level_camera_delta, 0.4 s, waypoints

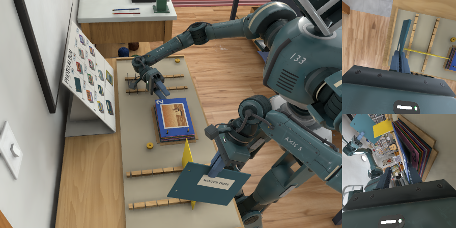R 22 807 927, 57 19 -80, -4 98 20, 45. L 143 649 457, -35 92 -18, -16 14 98, 3. Base. Camera 884, 4 70 72, 100 -5 0

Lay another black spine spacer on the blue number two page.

R483464551505489515473 L500500500500500500497
